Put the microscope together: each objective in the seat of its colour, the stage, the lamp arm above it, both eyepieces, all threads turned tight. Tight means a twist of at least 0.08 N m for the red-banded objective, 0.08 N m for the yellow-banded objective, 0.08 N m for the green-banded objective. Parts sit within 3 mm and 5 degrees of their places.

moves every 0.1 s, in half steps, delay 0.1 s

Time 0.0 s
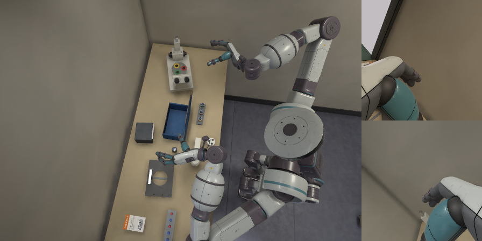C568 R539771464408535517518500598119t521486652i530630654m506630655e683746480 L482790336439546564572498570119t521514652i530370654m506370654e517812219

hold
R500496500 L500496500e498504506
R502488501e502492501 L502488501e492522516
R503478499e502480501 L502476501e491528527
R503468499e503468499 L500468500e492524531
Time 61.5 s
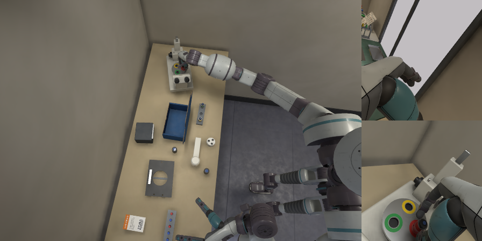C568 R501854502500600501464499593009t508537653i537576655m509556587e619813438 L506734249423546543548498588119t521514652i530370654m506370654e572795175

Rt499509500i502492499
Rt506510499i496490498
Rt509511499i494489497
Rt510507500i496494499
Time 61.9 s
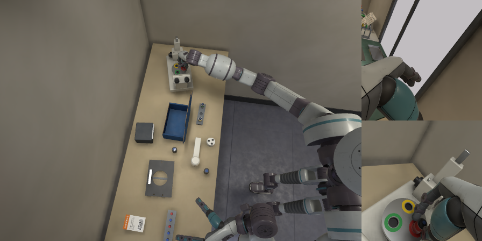C568 R501854502500600501464499593000t506545653i538568654m509556587e619813438 L506734249423546543548498588119t521514652i530370654m506370654e572795175

Ri496495498
Rt510506499i495495498
Rt511506498i494495497
Rt512506498i494495497
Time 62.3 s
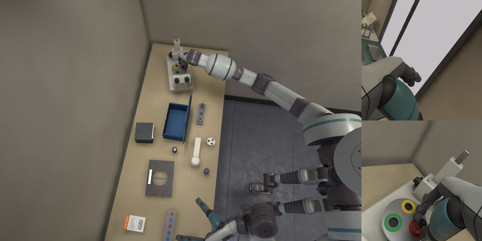C568 R501854502500600501464499593001t509542653i534571655m509556587e619813438 L506734249423546543548498588119t521514652i530370654m506370654e572795175

Rt513507498i494494497
Rt513509497i495493497
Rt511510497i495492497
Rt510511497
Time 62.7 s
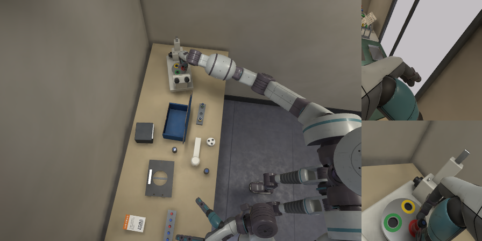C568 R501855502500600501464499593008t518537654i526575655m509556587e619813438 L506734249423546543548499588119t521514652i530370654m506370654e572795175

Rt503500500i497502500
Rt502497499i499505500
Rt500497499i500505500
Rt496498500i505503500
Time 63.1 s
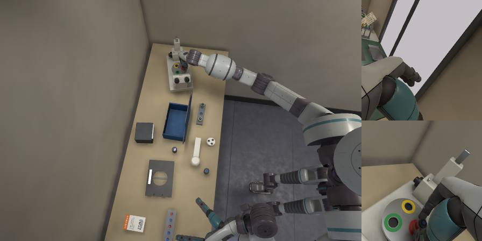C568 R501854502500600501464499593013t520535653i524579655m509556587e619813438 L506734249423546543548498588119t521514652i530370654m506370654e572795175

Rt489502500i511499500
Rt485507500i514494500
Rt487509500i512491500
Rt495509500i505491500
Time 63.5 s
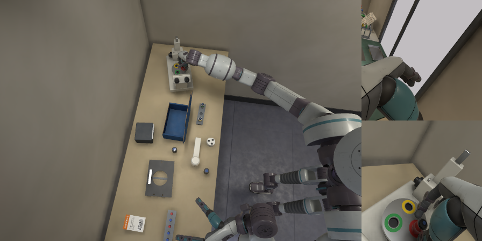C568 R501854502500600501464499593006t505539653i539575655m509556587e619813438 L506734249423546543548498588119t521514652i530370654m506370654e572795175

Rt504510499i498491498
Rt509511499i494489497
Rt510507500i495493498
Ri496494498
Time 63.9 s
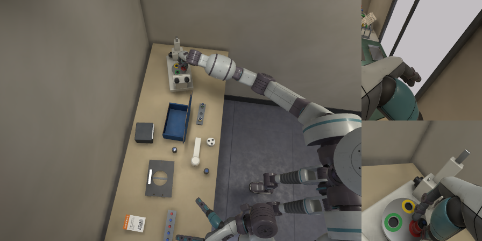C568 R501854502500600501464499593000t506545653i537568654m509556587e619813438 L506734249423546543548498588119t521514652i530370654m506370654e572795175

Rt510506499i495495498
Rt511506498i495495497
Rt512506498i494495497
Rt513507498i494494497
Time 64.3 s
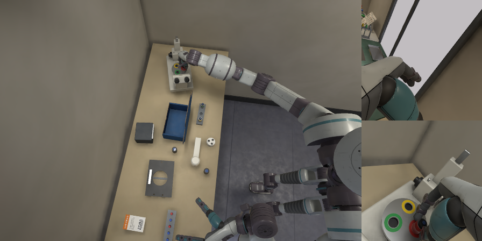C568 R501855502500600501464499593003t510541653i533572655m509556587e619813438 L506734249423547543548498588119t521514652i530370654m506370654e572795175

Rt513508497i494494497
Rt512510497i495493497
Rt510511497i496492497
Rt504500500i497501500
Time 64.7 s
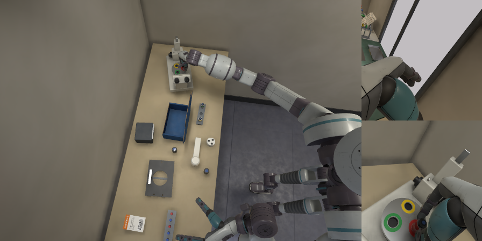C568 R501855502500600501464499593008t519537653i525575655m509556587e619813438 L506734249423546543548499588119t521514652i530370654m506370654e572795175

Rt502498499i498504500
Rt501496499i500505500
Rt498498500i502503500
Rt492500500i509500500
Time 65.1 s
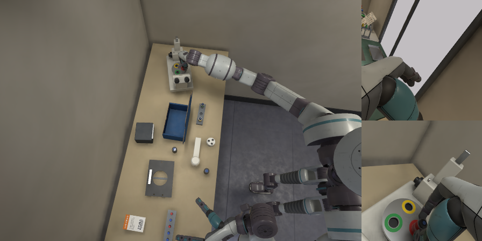C568 R501854502500600501464499593014t520534653i524580655m509556587e619813438 L506734249423546543548498588119t521514652i530370654m506370654e572795175

Rt486505500i513495500
Rt486509500i514492500
Rt492509500i508492500
Rt500510500i500492499
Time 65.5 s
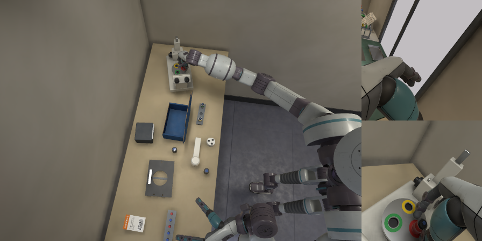C568 R501854502500600501464499593003t504541653i540573655m509556587e619813438 L506734249423546543548498588119t521514652i530370654m506370654e572795175

Rt507511499i495490497
Rt509510499i494490497
Rt510506499i496494498
Ri496495498
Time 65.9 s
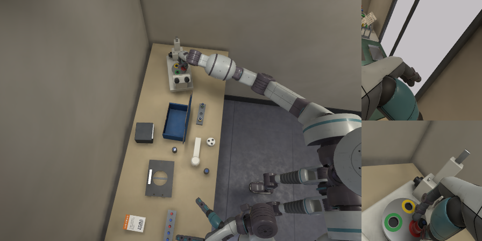C568 R501854502500600501464499593000t507545653i537569654m509556587e619813438 L506734249423546543548498588119t521514652i530370654m506370654e572795175

Rt510505499i495495498
Rt511506499i494495498
Rt512507498i494495497
Rt513508498i494494497
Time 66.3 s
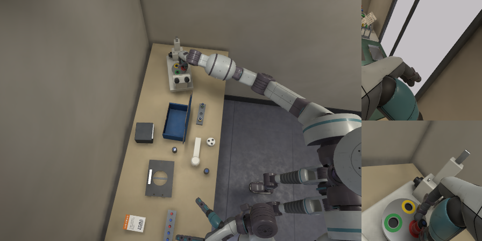C568 R501854502500600501464499593004t511540654i532573655m509556587e619813438 L506734249423546543548498588119t521514652i530370654m506370654e572795175

Rt513509497i495493497
Rt511510497i495492497
Rt509511497
Rt503499499i498503500
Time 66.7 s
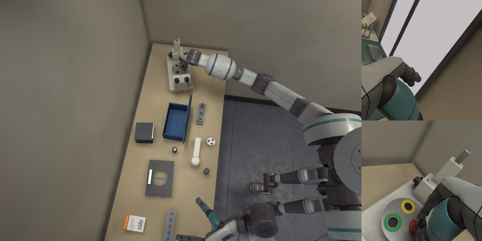C568 R501855502500600501464499593008t520537654i524575655m509556587e619813438 L506734249423546543548499588119t521514652i530370654m506370654e572795175

Rt501497499i500506500
Rt499497499i501505500
Rt494499500i506502500
Rt488503500i512497500
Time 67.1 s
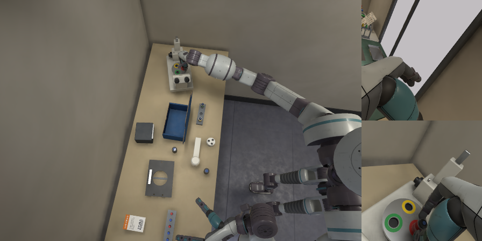C568 R501854502500600501464499593014t519534653i526580655m509556587e619813438 L506734249423546543548498588119t521514652i530370654m506370654e572795175

Rt485508500i514493500
Rt489509500i510491500
Rt497509500i503492499
Rt505510500i497490498
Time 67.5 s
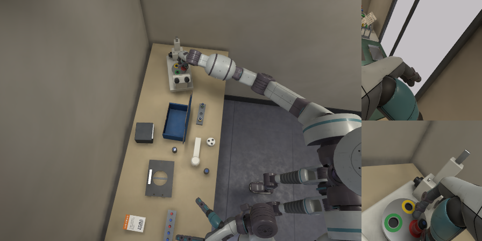C568 R501854502500600501464499593001t504543653i540571655m509556587e619813438 L506734249423546543548498588119t521514652i530370654m506370654e572795175

Rt509511499i494490497
Rt510507500i495493499
Ri496495498
Rt510505499i496495498
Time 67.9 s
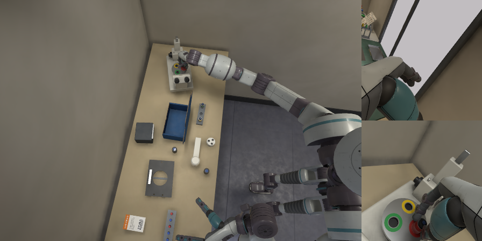C568 R501854502500600501464499593000t507544654i536569655m509556587e619813438 L506734249423546543548498588119t521514652i530370654m506370654e572795175

Rt511506498i495495497
Rt512506498i494495497
Rt513507498i494494497
Rt512509497i494493497
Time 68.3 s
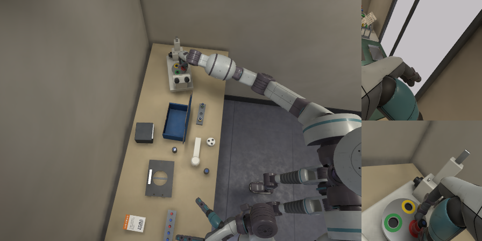C568 R501854502500600501464499593005t513539654i531573655m509556587e619813438 L506734249423546543548498588119t521514652i530370654m506370654e572795175

Rt511510497i495492497
Rt510511497
Rt504500499i497502500
Rt502498499i499505500
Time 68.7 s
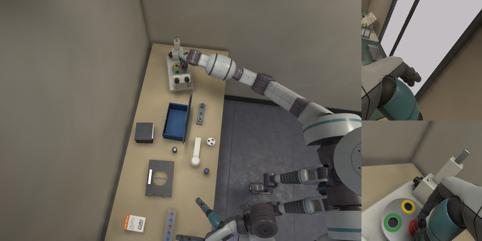C568 R501855502500600501464499593009t520536654i524576655m509556587e619813438 L506734249423546543548499588119t521514652i530370654m506370654e572795175

Rt501497499i500505500
Rt497498500i504503500
Rt490501500i509499500
Rt485506500i513495500
